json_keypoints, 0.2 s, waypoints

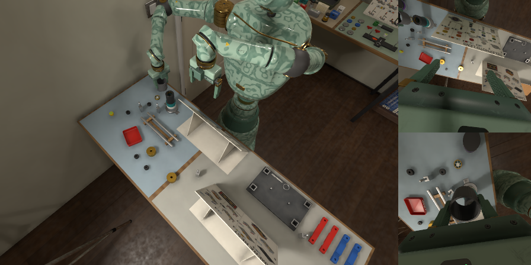R 412 -366 989, 0 0 -100, -99 15 1, 59. L 476 -3 1294, 0 0 -100, 0 100 0, 110. Base. Camera 924 343 1941, -38 -30 -87, -66 75 2
{"right": {"points": [412.7, -366.4, 1108.9, 451.3, -371.8, 988.7, 372.9, -360.3, 989.1]}, "left": {"points": [476.0, -2.7, 1413.6, 475.6, 62.5, 1293.7, 475.8, -67.5, 1293.6]}, "base": [0.0, 0.0, 0.000]}

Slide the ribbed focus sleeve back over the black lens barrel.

{"right": {"points": [408.2, -329.1, 1114.1, 442.9, -333.4, 993.7, 371.1, -322.9, 994.5]}, "left": {"points": [475.8, -2.4, 1413.6, 475.5, 62.6, 1293.6, 475.6, -67.4, 1293.5]}, "base": [-0.2, 0.1, 0.000]}
